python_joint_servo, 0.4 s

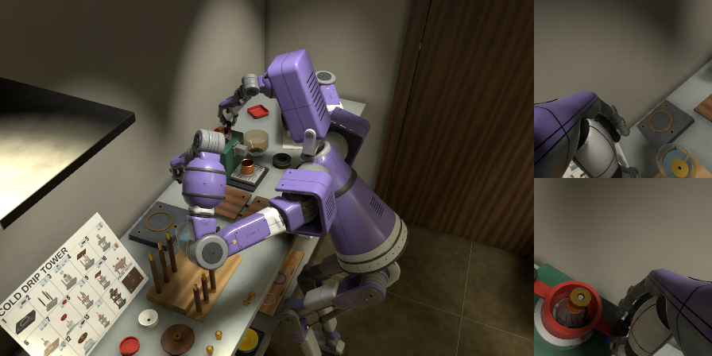R joints 135 67 -101 100 72 -63 42, 583 -332 215, -1 -1 -100, 100 -7 -1, 22, tips 15 28 123, 24 66 125, 6 65 125, -9 42 57. L joints 108 60 -25 125 85 -114 44, 418 250 384, 0 0 -100, -99 15 0, 43, tips 15 -18 124, 24 -75 126, 6 -76 125, -10 -40 66. Torso joints 368. Base. Camera -230 1179 1313, 30 -71 -64, -92 -39 1
right.servo_j([2.354, 1.171, -1.754, 1.749, 1.254, -1.103, 0.737])
right.gripper.move(0.022)
right.move_thumb(0.015, 0.028, 0.123)
right.move_index(0.024, 0.066, 0.125)
right.move_middle(0.006, 0.065, 0.125)
right.move_ring(-0.009, 0.042, 0.057)
left.servo_j([1.888, 1.046, -0.431, 2.180, 1.484, -1.995, 0.772])
left.gripper.move(0.043)
left.move_thumb(0.015, -0.018, 0.124)
left.move_index(0.024, -0.075, 0.126)
left.move_middle(0.006, -0.076, 0.125)
left.move_ring(-0.010, -0.040, 0.066)
torso.move(0.368)
base.move(0.000, 0.000, 0.000)

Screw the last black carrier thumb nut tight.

right.servo_j([2.261, 1.155, -1.658, 1.459, 1.879, -1.031, -0.427])
right.gripper.move(0.024)
right.move_thumb(0.015, 0.027, 0.124)
right.move_middle(0.007, 0.066, 0.125)
right.move_ring(-0.009, 0.040, 0.065)
left.servo_j([1.886, 1.046, -0.432, 2.181, 1.483, -1.994, 0.772])
left.gripper.move(0.042)
left.move_thumb(0.015, -0.019, 0.124)
